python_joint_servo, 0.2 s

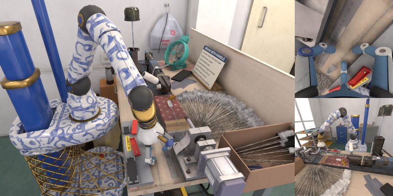R joints 42 25 -18 108 25 45 105, 353 -361 767, 20 0 -98, -98 -1 -20, 45, tips 0 -31 133, 26 15 133, -26 15 133. Torso joints 347. Camera 239 -818 1294, 15 84 -52, 98 -19 -1
arm.servo_j([0.729, 0.429, -0.307, 1.885, 0.430, 0.781, 1.830])
arm.gripper.move(0.045)
arm.move_thumb(0.000, -0.031, 0.133)
arm.move_index(0.026, 0.015, 0.133)
arm.move_middle(-0.026, 0.015, 0.133)
torso.move(0.347)

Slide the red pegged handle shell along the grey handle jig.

arm.servo_j([0.711, 0.393, -0.328, 1.876, 0.394, 0.828, 1.855])
arm.gripper.move(0.046)
arm.move_index(0.026, 0.015, 0.132)
